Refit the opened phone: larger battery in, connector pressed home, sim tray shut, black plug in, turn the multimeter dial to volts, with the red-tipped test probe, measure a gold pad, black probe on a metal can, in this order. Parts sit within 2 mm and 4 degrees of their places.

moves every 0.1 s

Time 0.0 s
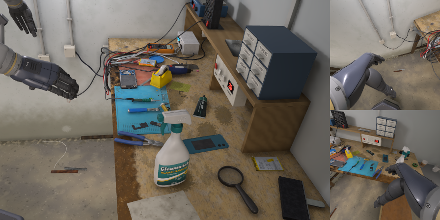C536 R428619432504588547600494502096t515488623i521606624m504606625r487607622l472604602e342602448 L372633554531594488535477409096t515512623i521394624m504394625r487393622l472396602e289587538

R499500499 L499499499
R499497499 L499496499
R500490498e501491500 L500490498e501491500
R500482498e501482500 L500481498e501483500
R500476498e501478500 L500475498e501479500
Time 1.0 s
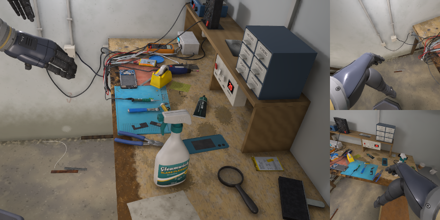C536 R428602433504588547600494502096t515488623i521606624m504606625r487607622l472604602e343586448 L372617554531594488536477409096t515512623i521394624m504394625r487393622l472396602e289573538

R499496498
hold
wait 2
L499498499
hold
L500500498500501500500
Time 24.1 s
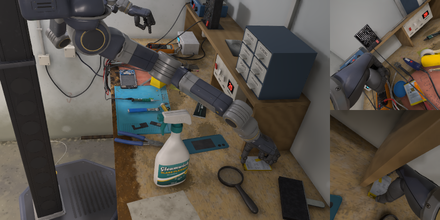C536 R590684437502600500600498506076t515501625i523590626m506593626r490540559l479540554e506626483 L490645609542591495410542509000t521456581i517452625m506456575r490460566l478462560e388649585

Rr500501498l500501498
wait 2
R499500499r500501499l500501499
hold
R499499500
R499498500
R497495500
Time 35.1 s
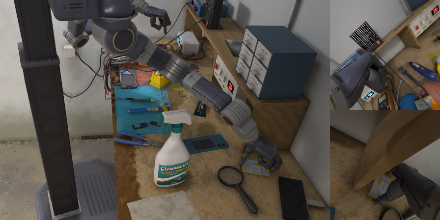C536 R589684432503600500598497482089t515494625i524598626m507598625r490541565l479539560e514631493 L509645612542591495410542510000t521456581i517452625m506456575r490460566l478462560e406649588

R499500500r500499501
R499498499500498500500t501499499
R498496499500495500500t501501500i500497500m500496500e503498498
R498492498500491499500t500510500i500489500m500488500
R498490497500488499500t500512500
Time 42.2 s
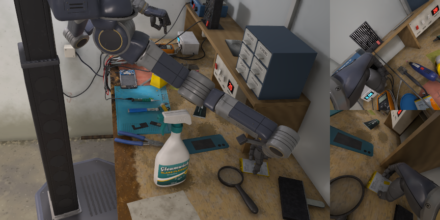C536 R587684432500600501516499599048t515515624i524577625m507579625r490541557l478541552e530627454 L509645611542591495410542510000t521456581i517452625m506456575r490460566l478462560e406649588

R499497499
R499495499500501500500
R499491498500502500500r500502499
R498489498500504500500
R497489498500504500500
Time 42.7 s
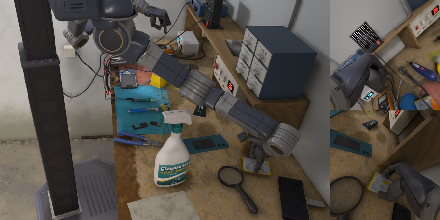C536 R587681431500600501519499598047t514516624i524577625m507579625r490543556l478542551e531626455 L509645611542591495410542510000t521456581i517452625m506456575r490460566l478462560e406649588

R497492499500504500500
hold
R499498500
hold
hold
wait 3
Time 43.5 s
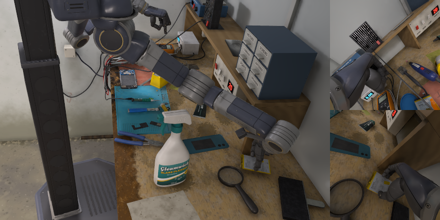C536 R586679431500600501523499597047t514516624i524577625m507579625r490543555l478542551e531626456 L509645611542591495410542510000t521456581i517452625m506456575r490460566l478462560e406649588

R498496499500503500500
R497492498500506500500
R495487498500510500500
R493484498500513500500
R491485498500516500500
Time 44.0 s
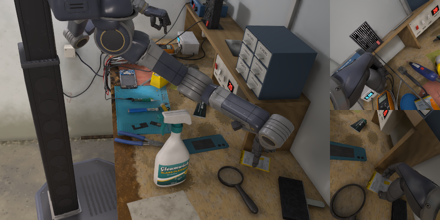C536 R584673430500600501539499592047t514516624i524577625m507579625r490543555l478542551e530627460 L509645611542591495410542510000t521456581i517452625m506456575r490460566l478462560e406649588

R490487499500518500500
R489489499500518500500e496502519
R489489499500518500500
R489489499500518500500
R489490500500518500500
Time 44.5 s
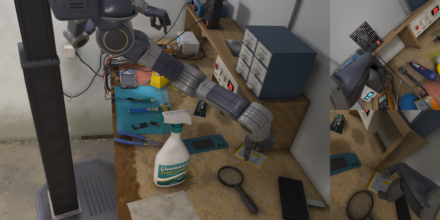C536 R579667429501600501568499573047t514516624i524577625m507579625r490543555l478542551e527629470 L509645611542591495410542510000t521456581i517452625m506456575r490460566l478462560e406649588

R488491502500518500500
R488491504500518500500
R487491507500518500500e491501524
R487491508500518500500e490500526
R487491509500519500500e488500526
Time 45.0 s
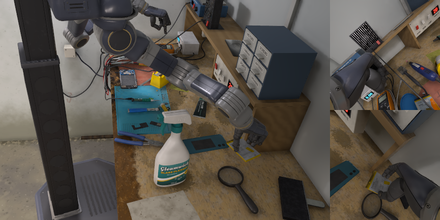C536 R573663432501600501588499548047t514516624i524577625m507579625r490543555l478542551e521631482 L509645611542591495410542510000t521456581i517452625m506456575r490460566l478462560e406649588

R487492509500519501500
R487492510500517501500
R486492512500516500500
R484494518500514500500
R482495524500511500500e472500531
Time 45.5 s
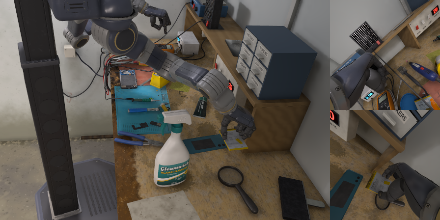C536 R564659440501600500599499516047t514516624i524577625m507579625r490543555l478542551e511632496 L509645611542591495410542510000t521456581i517452625m506456575r490460566l478462560e406649588

R481497531500507500500e466499533
R480498537500504500500e460499532
R480500539e455499530
R480501541e452496525
R481502542501497501500e450496522
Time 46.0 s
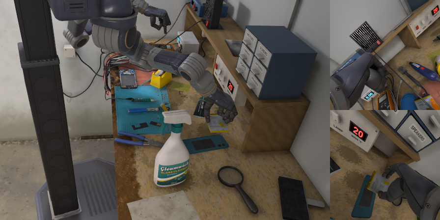C536 R554659459501600500599499510047t514516624i524577625m507579625r490543555l478542551e487631512 L509645612542591495410542510000t521456581i517452625m506456575r490460566l478462560e406649588

R482503544501495500500e448494518
R482504544500495500500e446491515
R482504544500495501500e446489512
R482503544500494501500e450488506
R483503544501494500500e450486504
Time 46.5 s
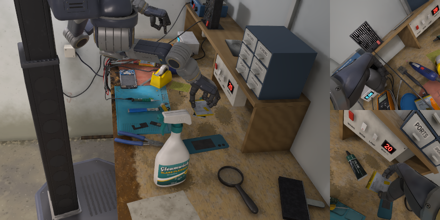C536 R542661485501600500598499520047t514516624i524577625m507579625r490543555l478542551e458626518 L509645612542591495410542510000t521456581i517452625m506456575r490460566l478462560e406649588

R484504544501495500500
R485504545500495500500
R486503545500494500500
R487503545500494500500
R487503545500494500500e475485496
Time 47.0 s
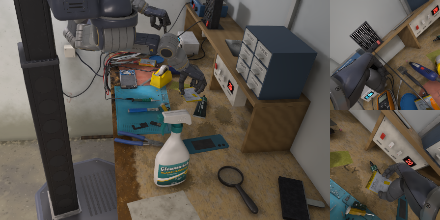C536 R534663510501600500595499530047t514516624i524577625m507579625r490543555l478542551e436618516 L509645612542591495410542510000t521456581i517452625m506456575r490460566l478462560e406649588

R487503545501494500500e479484497
R487503543501494500500
R488503539500494500500
R491502530500496500500
R494501519501498500500
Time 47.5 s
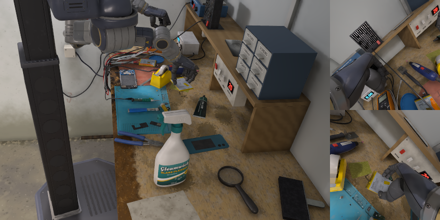C536 R528665531501600501592499539047t514516624i524577625m507579625r490543555l478542551e428612514 L509645612542591495410542510000t521456581i517452625m506456575r490460566l478462560e406649588

R497500508
R499499502500499500500
R500499499
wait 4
R500500498
hold
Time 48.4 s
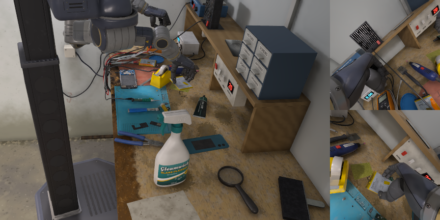C536 R527665532501600501592499540047t514516624i524577625m507579625r490543555l478542551e427612513 L509645612542591495410542510000t521456581i517452625m506456575r490460566l478462560e406649588

hold
R499499498
hold
B498502499
B493508494
B486518488
B478527483
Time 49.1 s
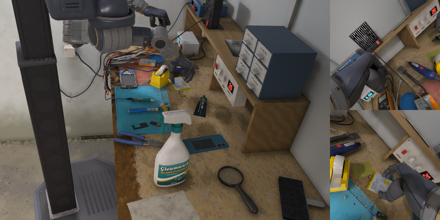C536 R525665531500600501592499538047t514516624i524577625m507579625r490543555l478542551e423612515 L508645612542591494410542512000t521456581i517452625m506456575r490460566l478462560e404649590

B472535478
B467542474
B463547470
B461549468
B461550468
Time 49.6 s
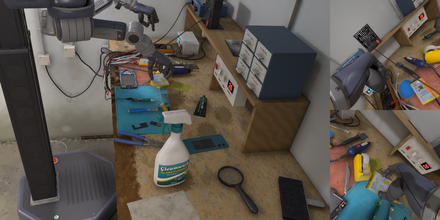C536 R501665537501600501596499529047t514516624i524577625m507579625r490543555l478542551e400612530 L493645618541591490412542521000t521456581i517452625m506456575r490460566l478462560e388649607

B461550469
B463547470
B466543472
B471537476
B476530481
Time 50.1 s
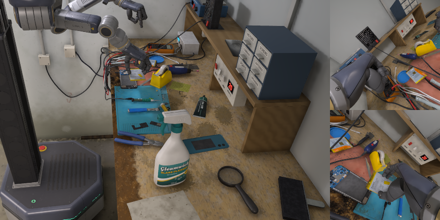C536 R478665544501600500598499518047t514516624i524577625m507579625r490543555l478542551e377612549 L478645626540590485415543530000t521456581i517452625m506456575r490460566l478462560e373649627

B483521486
B490512492
hold
hold
hold
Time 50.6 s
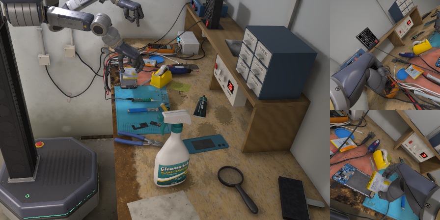C536 R472665546501600501599499515047t514516624i524577625m507579625r490543555l478542551e371612554 L475645628540591484416543533000t521456581i517452625m506456575r490460566l478462560e370649632

hold
hold
hold
hold
hold
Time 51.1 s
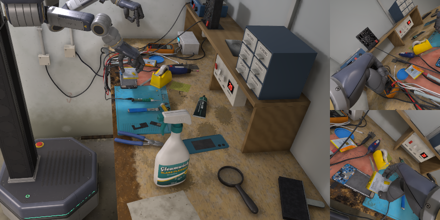C536 R472665546501600500599499515047t514516624i524577625m507579625r490543555l478542551e371612554 L475645628540591484416542533000t521456581i517452625m506456575r490460566l478462560e370649632

hold
L499499499
hold
hold
R498504505
R497509510500501500500
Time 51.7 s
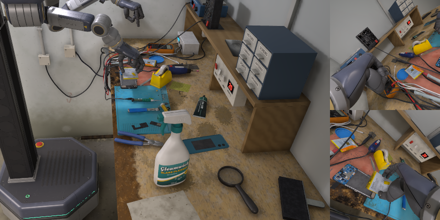C536 R472666548501600501599499515047t514516624i524577625m507579625r490543555l478542551e371612554 L475645628539591484416542533000t521456581i517452625m506456575r490460566l478462560e370649632

R495515516
R494519521500502500500
R495520521
R496518518
R497515512
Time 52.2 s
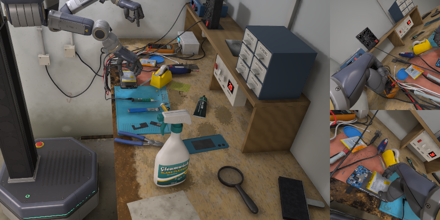C536 R470676557501600500599499513047t514516624i524577625m507579625r490543555l478542551e367613552 L475645628539591484416542533000t521456581i517452625m506456575r490460566l478462560e370649632

R498511506500501500500
R499508502
R499505501
R499502500
hold
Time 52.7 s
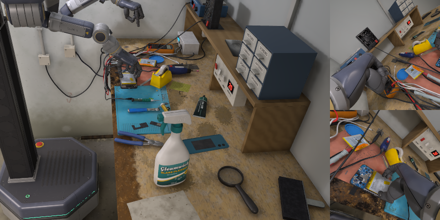C536 R469680560501600500599499512047t514516624i524577625m507579625r490543555l478542551e367614552 L475645628539591484416542533000t521456581i517452625m506456575r490460566l478462560e370649632

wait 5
R500500499
hold
R500501499500499499500
R499501499
R499502499e501498501
R499502499
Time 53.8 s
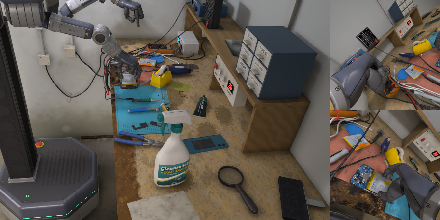C536 R470681560501600500599499513047t514516624i524577625m507579625r490543555l478542551e367615551 L475645628539591484416542533000t521456581i517452625m506456575r490460566l478462560e370649632

R499502499
hold
hold
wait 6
R500499500
hold
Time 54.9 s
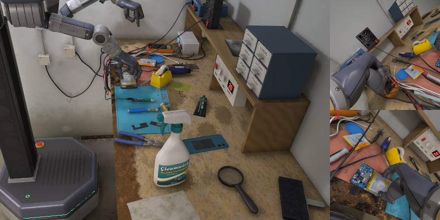C536 R470682560501600500599499513047t513516624i524576625m507579625r490543555l478542551e368614551 L475645628539591484416542533000t521456581i517452625m506456575r490460566l478462560e370649631

hold
R499499499
Rt503524495i498488498m499490498r500500501
Rt505540487i498480495m499481494r500499501l501499501e498515492
Rt507551479i497473493m499475492e496532482
Rt508551478i497473492m499475491e498538477
Rr500501500e501536475
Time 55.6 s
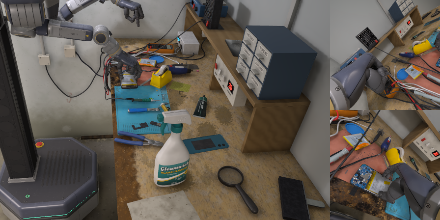C536 R470681560501600500599499513046t512516624i524576625m507579625r490542557l479541551e366625545 L475645628539591484416542533000t521456581i517452625m506456575r490460566l478462560e370649632

R499499499501500500500t508549480i497475493m498476492l500501499e504534474
Rt507543484i497478494m499479493r500501499e507533473
Rt506537488i498481496m499482495e510532472
Rt506530492i498485497m499486496e513530471
Rt505525494i499487498m499488497e515527471
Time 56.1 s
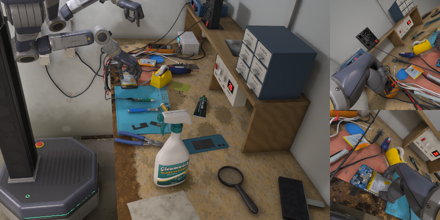C536 R470681560501600501599499513046t512517624i524576625m507580625r490543556l478542551e370643530 L475645628539591484416542533000t521456581i517452625m506456575r490460566l478462560e370649632

R500499499t505521496i499489498m499490498e517524472
Rt504520496i499489498e519521473
Rt504526494i499487497m499488497e519518474
Rt505535490i498482496m499484496e519515476
Rt507545484i498477494m499479493e519512478
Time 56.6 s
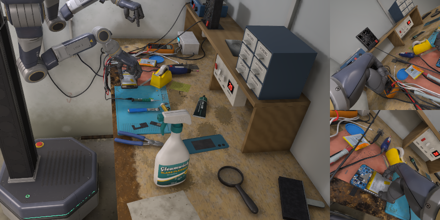C536 R470681560501600500599499513047t512516624i524576625m506580625r490543556l478542551e380654515 L475645628539591484416542533000t521456581i517452625m506456575r490460566l478462560e370649632

Rt507549480i497474493m499476492e518510481
Re517508483
Rt508547482i497475493m499477492e516506485
Rt507540487i498480495m499481494r500499501l500499501e511504490
R499500499t505519496i499493498m500491498r500498504l501498505
